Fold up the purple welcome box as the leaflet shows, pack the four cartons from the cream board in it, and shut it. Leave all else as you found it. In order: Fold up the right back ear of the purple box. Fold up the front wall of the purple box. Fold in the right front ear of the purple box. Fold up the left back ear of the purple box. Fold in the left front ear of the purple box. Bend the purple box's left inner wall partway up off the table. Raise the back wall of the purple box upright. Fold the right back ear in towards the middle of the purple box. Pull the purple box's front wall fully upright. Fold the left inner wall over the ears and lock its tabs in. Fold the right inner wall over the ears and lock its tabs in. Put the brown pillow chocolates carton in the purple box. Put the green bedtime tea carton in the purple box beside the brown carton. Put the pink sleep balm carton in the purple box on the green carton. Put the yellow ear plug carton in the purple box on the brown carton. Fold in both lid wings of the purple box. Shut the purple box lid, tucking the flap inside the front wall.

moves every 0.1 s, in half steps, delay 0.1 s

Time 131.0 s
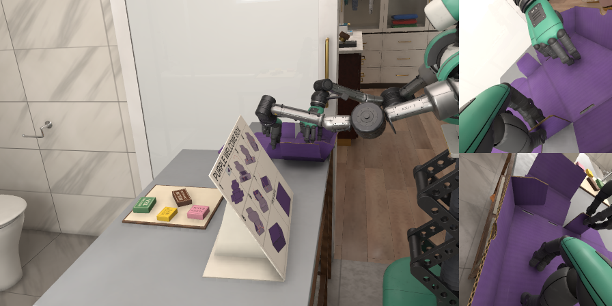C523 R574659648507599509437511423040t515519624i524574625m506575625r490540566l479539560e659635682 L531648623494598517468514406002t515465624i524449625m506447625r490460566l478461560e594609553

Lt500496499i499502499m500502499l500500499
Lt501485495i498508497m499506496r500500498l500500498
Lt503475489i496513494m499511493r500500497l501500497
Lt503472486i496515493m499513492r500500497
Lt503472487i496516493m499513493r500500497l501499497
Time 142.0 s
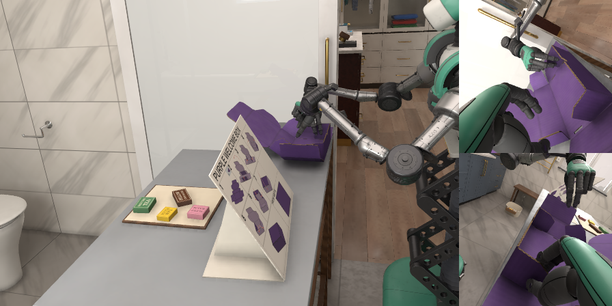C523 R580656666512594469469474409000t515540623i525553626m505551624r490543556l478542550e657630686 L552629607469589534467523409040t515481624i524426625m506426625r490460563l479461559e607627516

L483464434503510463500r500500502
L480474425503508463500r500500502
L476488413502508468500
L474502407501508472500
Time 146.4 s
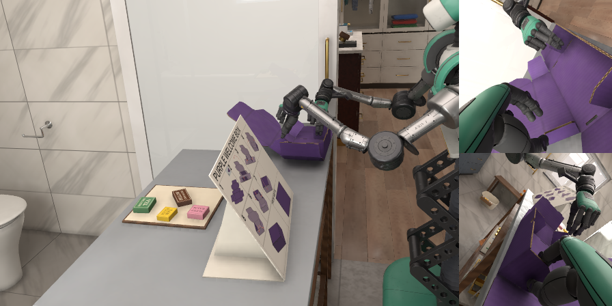C523 R580656665479592468469463412000t514540623i523551625m509552626r490543556l478542550e673640686 L540636620464590526468514406025t515473624i523434625m506433625r490460566l479461560e601624531

L492528501t500496500i500504500m500505500
L496530501t500496500i500504500m500505500
L500530500t500496500i500505500m500505500
L500526500t500496500i500505500m500505500
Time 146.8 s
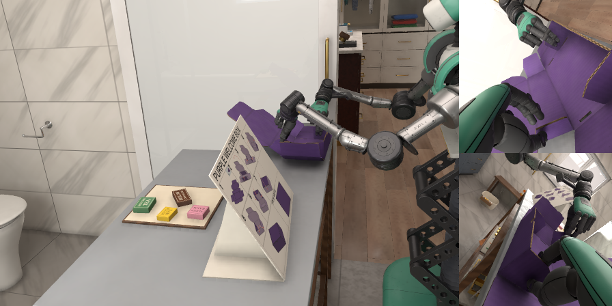C523 R580656665478592468469463412000t514540623i523551625m509552626r490543556l478542550e673640686 L539643621467591525467514407012t515467624i523440625m506440625r490460566l479461560e601625532

Rt505523490i496482491m496485491 L500516500t500496500i500505500m500505500
Lt500496500i500505500m500505500
Rm497484490 Lt500496500i500505500m500505500
Lt500495500i500505500m500505500
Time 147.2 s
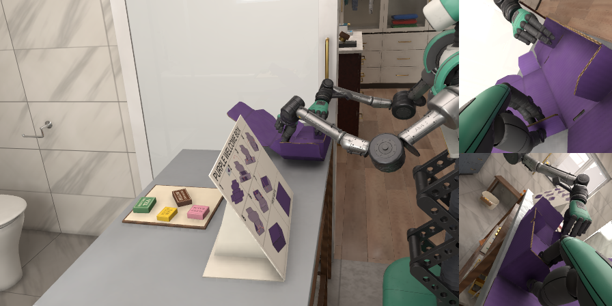C523 R580656665479592468469463412000t514540623i522551625m505553626r490543556l478542550e673640686 L539645620467591525467514407003t515463624i524446626m506446626r490460566l479461560e602626532

Rt506523490m499483489 Lt500499499i500501499m500501499
Lt501487495i498505497m499506496r500500498l500500498
L502502499501498504500t503476489i497510495m499511493r500500497
L516506497506498517500t504470486i497513494m499514492l501500497
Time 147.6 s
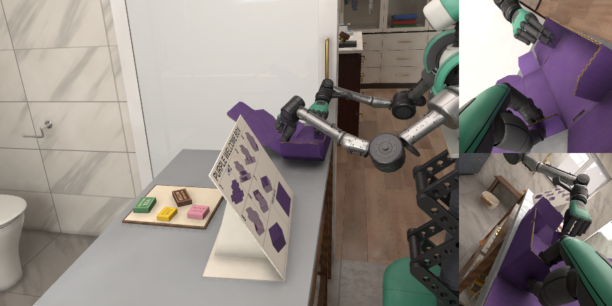C523 R580656665479592468469463412000t514540623i522551625m508552626r490543556l478542550e673640686 L539645620466591525467514407000t515461624i523448625m506447625r490460565l479461559e602626531

L529512493509496529500t504472486r500500497
L531512492509496527500i497513494r500500497l501499497
L525508494508498518500
L520508498506500511500r500500497l500500498
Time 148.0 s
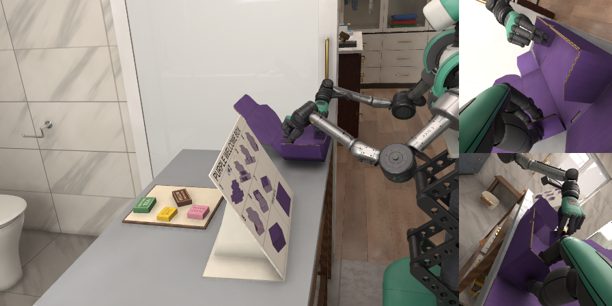C523 R580656665479592468469463412000t514540623i522551625m508552626r490543556l478542550e673640686 L544647619450581529467514406000t513461623i523449625m501448625r490460561l479460555e609633522

L518510496501500504500m504514492r500499497l500500498
L518514496
Rt506522490i497483492m496482488 L520518496i497513494r500499497l500499498
L519522494
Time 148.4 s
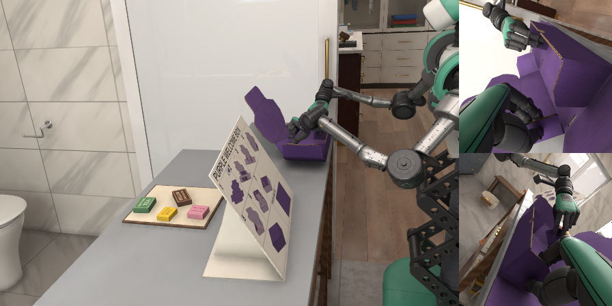C523 R580656665479592468469463412000t514540623i522551625m508552626r490543556l478542550e673640686 L547648618447579530467514407000t513460623i523449625m504448624r490459559l479460554e612634519

L517526494
L513528496t506473487i496514493m501513493r500499499l500499498
L511530496
L510528497
